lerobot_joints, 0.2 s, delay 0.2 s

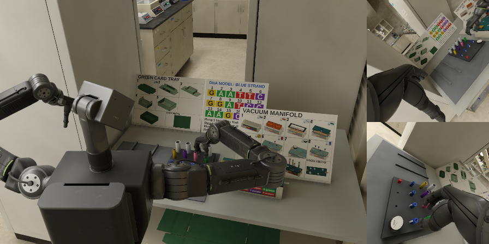R joints 64 76 -67 113 86 -50 -5, 496 -282 935, 6 2 -100, 77 64 5, 29, tips 13 18 105, 20 60 105, 5 60 105, -8 34 55, -18 32 50. L joints 145 68 -107 126 106 -75 35, 399 206 1173, 0 0 -100, -91 42 0, 81, tips 13 10 103, 18 -89 104, 3 -90 105, -11 -90 102, -24 -88 86. Torso joints 683. Base. Camera -674 -291 1780, 86 6 -50, 5 -100 -4
{"right_j1.pos": 64.0, "right_j2.pos": 76.3, "right_j3.pos": -67.2, "right_j4.pos": 113.1, "right_j5.pos": 85.5, "right_j6.pos": -49.9, "right_j7.pos": -5.2, "right_grip.pos": 36, "right_thumb_x.pos": 12.7, "right_thumb_y.pos": 18.0, "right_thumb_z.pos": 104.6, "right_index_x.pos": 20.4, "right_index_y.pos": 60.2, "right_index_z.pos": 105.4, "right_middle_x.pos": 5.2, "right_middle_y.pos": 59.8, "right_middle_z.pos": 105.1, "right_ring_x.pos": -8.0, "right_ring_y.pos": 33.8, "right_ring_z.pos": 55.0, "right_little_x.pos": -18.2, "right_little_y.pos": 32.5, "right_little_z.pos": 49.8, "left_j1.pos": 145.2, "left_j2.pos": 68.2, "left_j3.pos": -106.8, "left_j4.pos": 125.9, "left_j5.pos": 105.9, "left_j6.pos": -75.5, "left_j7.pos": 34.9, "left_grip.pos": 100, "left_thumb_x.pos": 12.7, "left_thumb_y.pos": 10.3, "left_thumb_z.pos": 103.3, "left_index_x.pos": 17.7, "left_index_y.pos": -89.0, "left_index_z.pos": 104.3, "left_middle_x.pos": 3.3, "left_middle_y.pos": -89.5, "left_middle_z.pos": 105.2, "left_ring_x.pos": -10.5, "left_ring_y.pos": -90.1, "left_ring_z.pos": 102.1, "left_little_x.pos": -23.7, "left_little_y.pos": -87.9, "left_little_z.pos": 85.7, "t1.pos": 682.7, "forward.pos": 0.0, "left.pos": 0.0, "turn_left.pos": 0.0}

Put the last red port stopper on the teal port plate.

{"right_j1.pos": 64.7, "right_j2.pos": 59.5, "right_j3.pos": -68.9, "right_j4.pos": 111.9, "right_j5.pos": 78.6, "right_j6.pos": -55.7, "right_j7.pos": -1.7, "right_grip.pos": 37, "right_thumb_x.pos": 13.0, "right_thumb_y.pos": 17.4, "right_thumb_z.pos": 104.5, "right_index_x.pos": 20.4, "right_index_y.pos": 60.3, "right_index_z.pos": 105.4, "right_middle_x.pos": 5.2, "right_middle_y.pos": 59.7, "right_middle_z.pos": 105.1, "right_ring_x.pos": -8.1, "right_ring_y.pos": 33.8, "right_ring_z.pos": 55.2, "right_little_x.pos": -17.7, "right_little_y.pos": 32.6, "right_little_z.pos": 49.0, "left_j1.pos": 145.2, "left_j2.pos": 68.3, "left_j3.pos": -106.8, "left_j4.pos": 126.0, "left_j5.pos": 105.9, "left_j6.pos": -75.5, "left_j7.pos": 34.9, "left_grip.pos": 100, "left_thumb_x.pos": 12.7, "left_thumb_y.pos": 10.3, "left_thumb_z.pos": 103.3, "left_index_x.pos": 17.7, "left_index_y.pos": -89.0, "left_index_z.pos": 104.3, "left_middle_x.pos": 3.3, "left_middle_y.pos": -89.5, "left_middle_z.pos": 105.2, "left_ring_x.pos": -10.5, "left_ring_y.pos": -90.1, "left_ring_z.pos": 102.1, "left_little_x.pos": -23.7, "left_little_y.pos": -87.9, "left_little_z.pos": 85.7, "t1.pos": 683.0, "forward.pos": 0.0, "left.pos": 0.1, "turn_left.pos": 0.0}
